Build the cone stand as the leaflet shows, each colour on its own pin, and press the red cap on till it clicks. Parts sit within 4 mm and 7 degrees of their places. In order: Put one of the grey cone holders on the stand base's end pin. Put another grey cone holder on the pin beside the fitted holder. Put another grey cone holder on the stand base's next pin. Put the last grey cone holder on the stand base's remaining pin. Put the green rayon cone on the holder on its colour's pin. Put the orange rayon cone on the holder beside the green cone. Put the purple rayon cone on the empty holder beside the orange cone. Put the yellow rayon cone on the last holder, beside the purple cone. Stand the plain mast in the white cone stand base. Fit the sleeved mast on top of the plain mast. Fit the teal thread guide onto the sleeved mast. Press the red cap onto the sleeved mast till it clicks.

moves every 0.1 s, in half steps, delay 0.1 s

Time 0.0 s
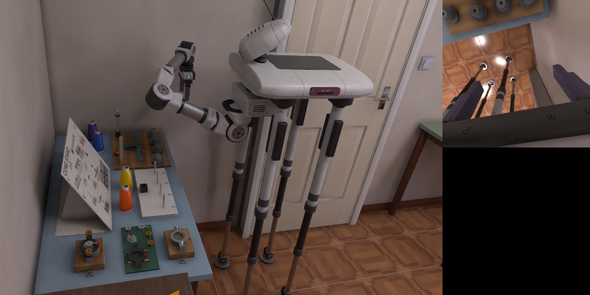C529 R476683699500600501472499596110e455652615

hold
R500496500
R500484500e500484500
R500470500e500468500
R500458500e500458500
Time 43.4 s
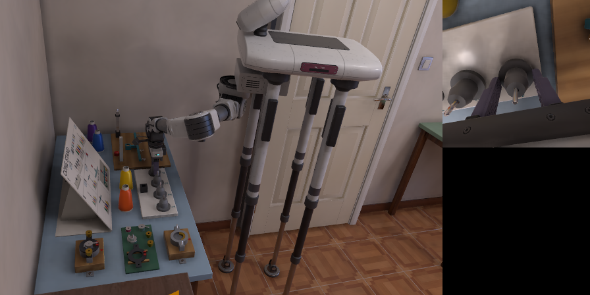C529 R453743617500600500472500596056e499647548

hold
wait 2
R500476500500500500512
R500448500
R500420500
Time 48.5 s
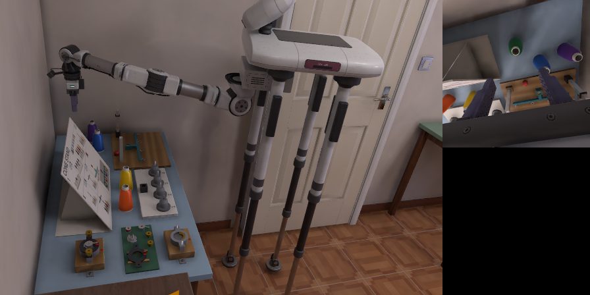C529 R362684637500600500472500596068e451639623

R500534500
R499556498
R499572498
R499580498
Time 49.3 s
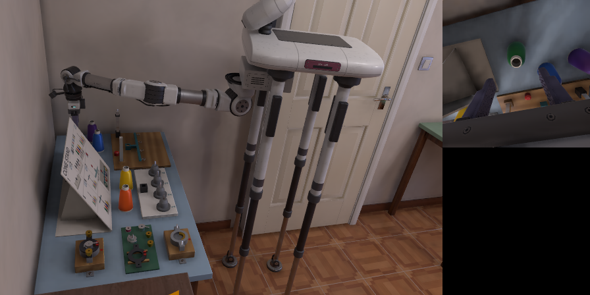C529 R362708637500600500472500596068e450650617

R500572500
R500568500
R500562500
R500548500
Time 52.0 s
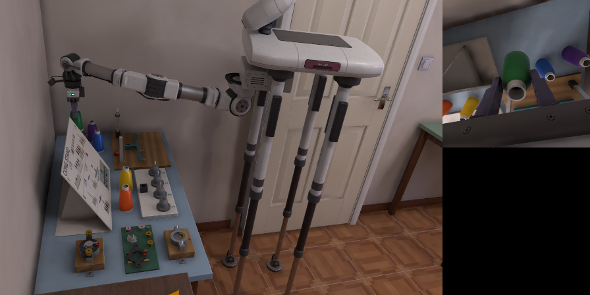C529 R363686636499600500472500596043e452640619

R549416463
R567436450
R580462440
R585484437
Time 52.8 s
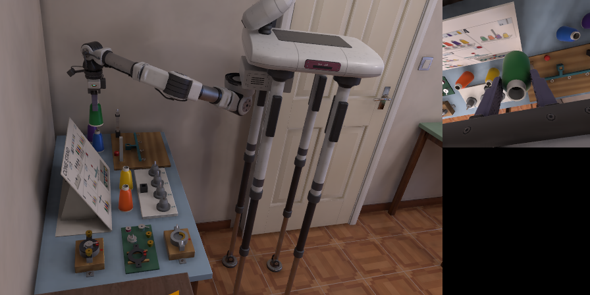C529 R393671614499600499472500596043e475627584

R588502434
R588502434
R589500435
R591500435
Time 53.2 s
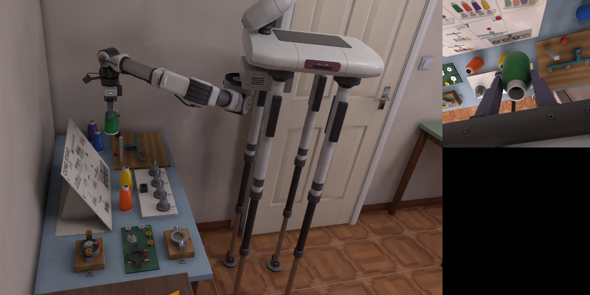C529 R412671599499600499472500596043e495625570

R591502435
R588502434
R588502434
R589500435
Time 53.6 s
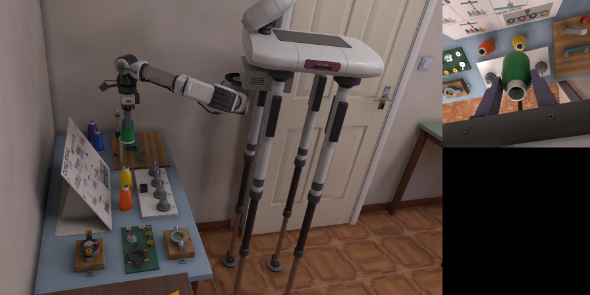C529 R432672585499600499472500596043e516626561

R589498435e598504487
R589500435e594506493
R587506436e596514496
R585514437
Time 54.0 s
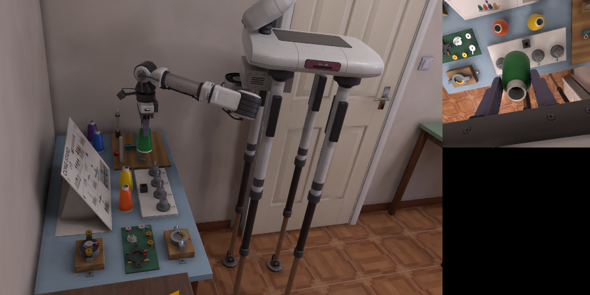C529 R451672571499600500472500596043e537627558

R581532442
R571554449
R551580462
R531596476
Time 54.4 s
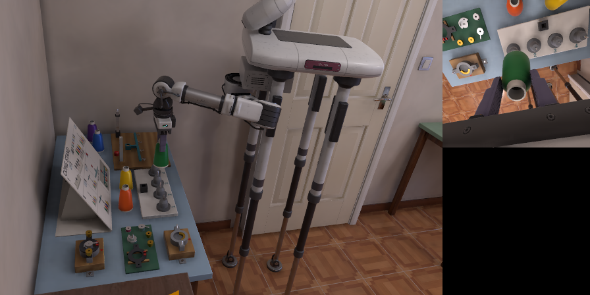C529 R467681559499600500472500596043e556634558

R515604489
R505600497
R502580499
R500556500
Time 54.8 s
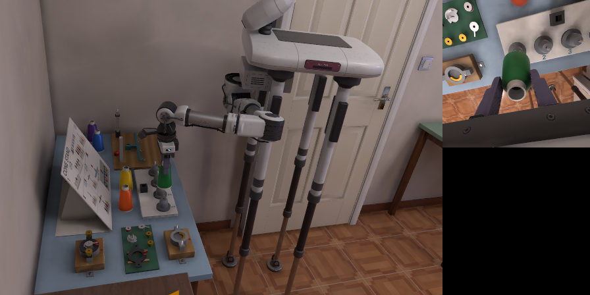C529 R470703557500600500472500596043e561645556

R500528500
hold
hold
hold
hold
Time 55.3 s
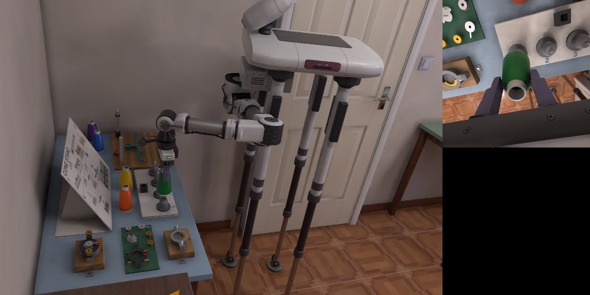C529 R470708557500600499472500596043e561649556

R499508503
R500516504
R500522504
R501524502
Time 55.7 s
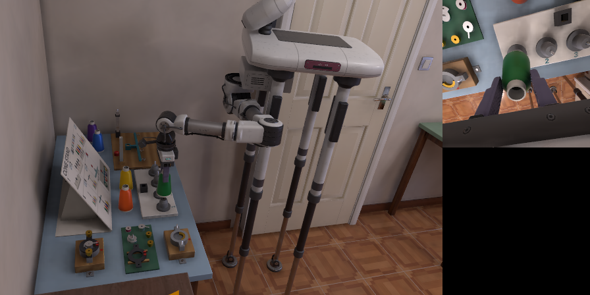C529 R470710557500600499472500596043e561650556

R500526500
R500528500
R500528500
R500530500
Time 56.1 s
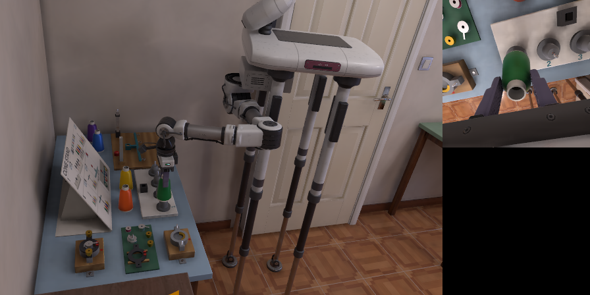C529 R470716557500600500472500596043e561653555

R500532500
R500534500
R500530500
R500524500
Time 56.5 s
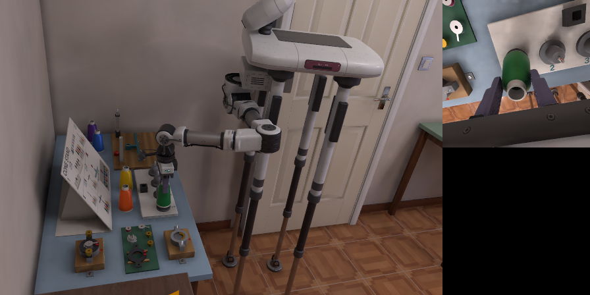C529 R470723557500600500472500596043e561656555

R500514500
hold
hold
R500500500500500500525
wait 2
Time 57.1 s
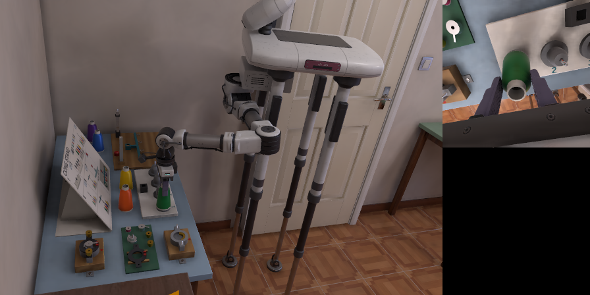C529 R470726557500600499472500596043e561658555

hold
hold
hold
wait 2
R497482499
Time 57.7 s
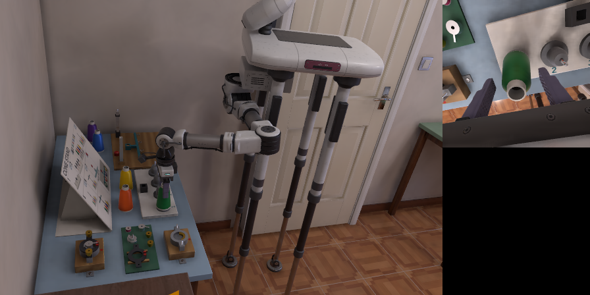C529 R470726557500600499472500596068e561658555

R491462500
R469448499
R446444499
R424458499
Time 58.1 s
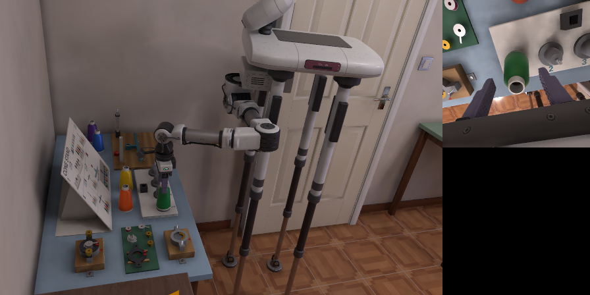C529 R466717557499600499472500596068e555653554

R411478498
R406490498
R406494498
R411502500500500500500
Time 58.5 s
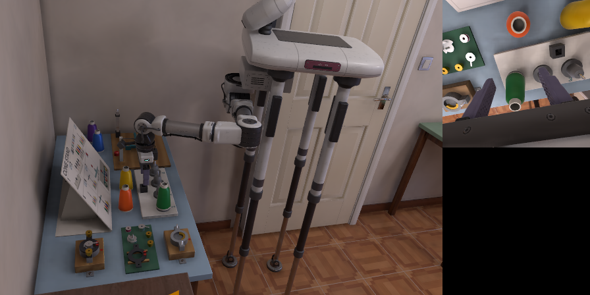C529 R449713557500600500472500596068e540651552

R422512499
R451526499
R480532501
R497522499
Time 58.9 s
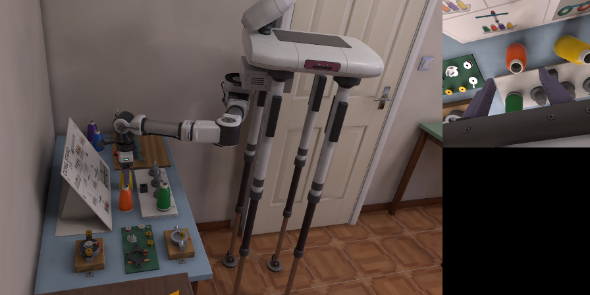C529 R433715557500600500472500596068e524653553

hold
hold
hold
R500516500
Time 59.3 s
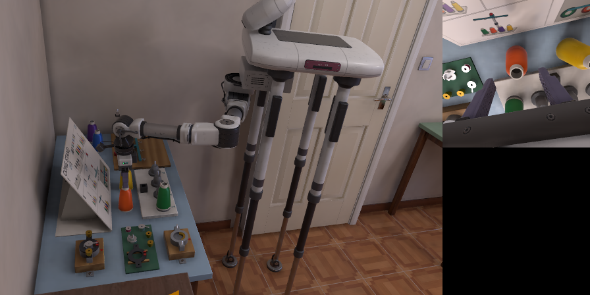C529 R433718557500600500472500596068e523654553

R503534501
R503548501
R503554501
R500546500
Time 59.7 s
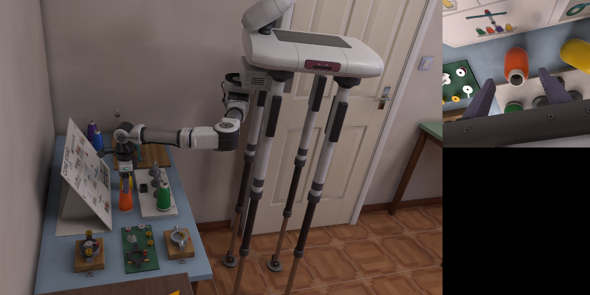C529 R433725557500600500472500596068e523657553

R502534499500498500500
R500518500
hold
hold
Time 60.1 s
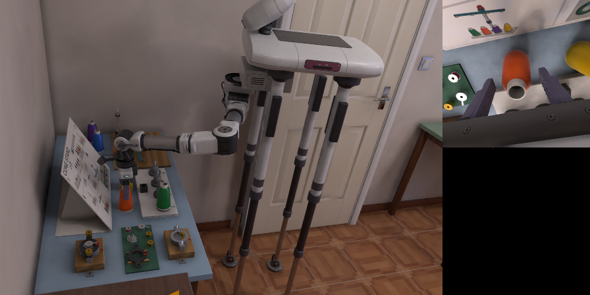C529 R433732557500600500471500596068e523661553

R502498499500500500471
hold
R500500500
hold
hold
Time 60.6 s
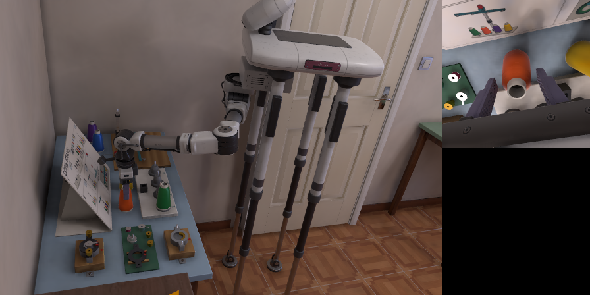C529 R433732557500600500471500596054e523661553

hold
hold
R500500500500500500496
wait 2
R501478502
R506454504
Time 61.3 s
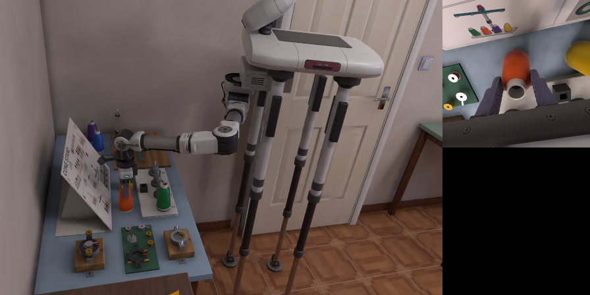C529 R433730557500600500471500596043e523660553

R519430511
R535418523
R557426535
R573442545
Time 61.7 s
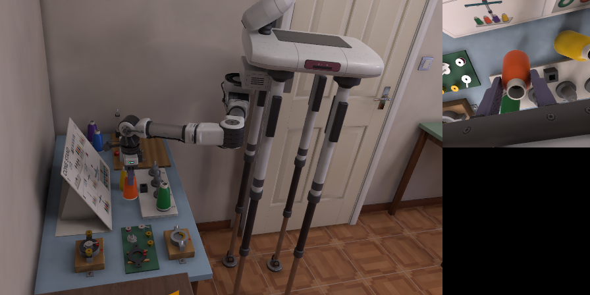C529 R439716561499600499471500596043e528654552

R579452549
R580456551
R580462551502502499500
R575474546
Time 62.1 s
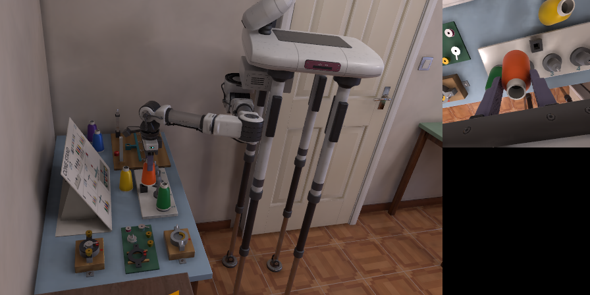C529 R458705572499600500472500596043e547646554

R548502530
R520526515
R504524505
hold
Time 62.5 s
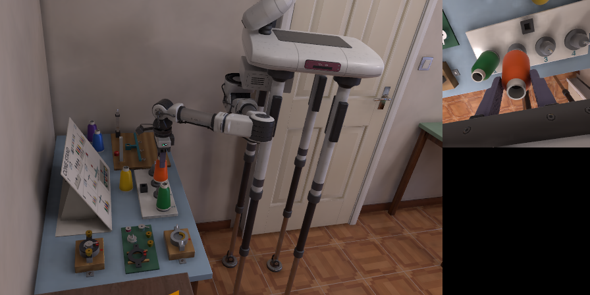C529 R464708577500600500472500596043e553647554

R500500500
R500500500
R500502500
R501508502
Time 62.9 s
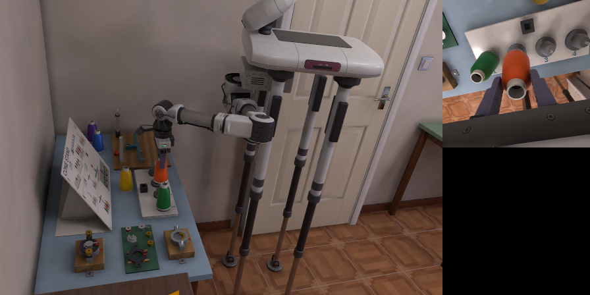C529 R464708577500600500472500596043e553647554

R502516504
R502522504
R501524502
R500526500e501520497
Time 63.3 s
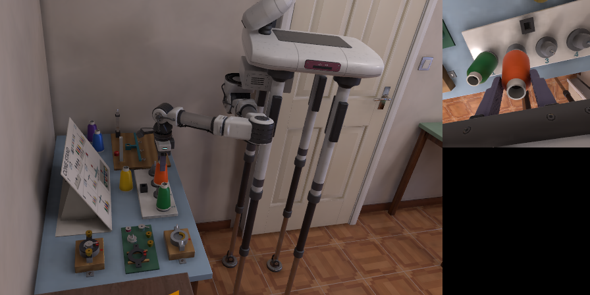C529 R465711577500600500472500596043e553648554

R500528500
R500530500
R500530500
R500532500
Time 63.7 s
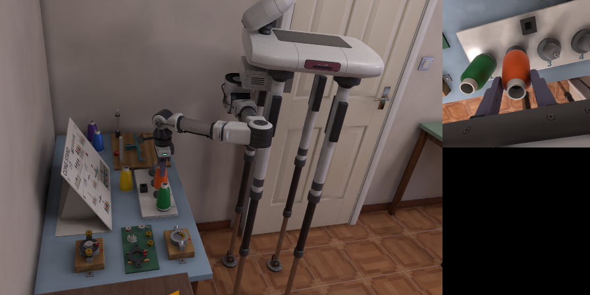C529 R465718577500600500472500596043e552652554

R500534500
R500530500
R500524500
R500514500
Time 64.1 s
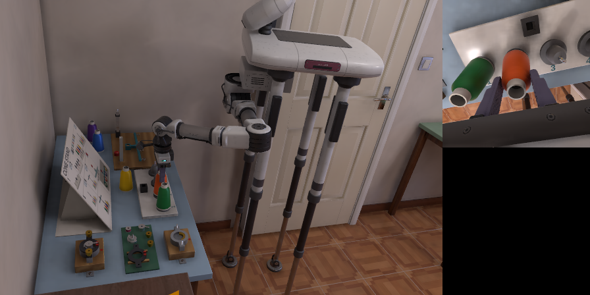C529 R465725577500600500472500596043e552655553

R500504500
hold
hold
R500502500500500500525
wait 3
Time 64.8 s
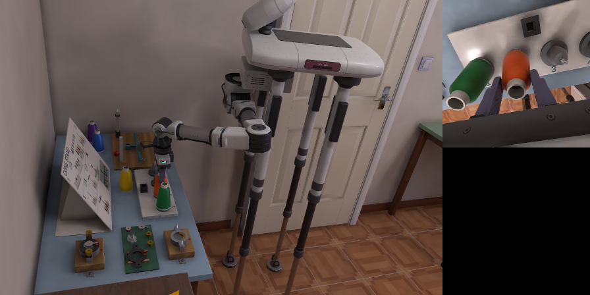C529 R465726577500600500472500596043e552656553

hold
hold
hold
hold
R498476501
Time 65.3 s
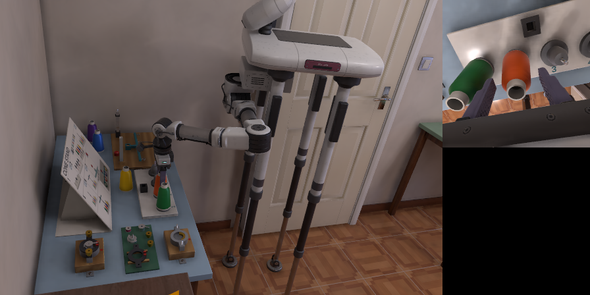C529 R465726577500600500472500596068e552656553

R494448505
R483424519
R470416534
R450430553
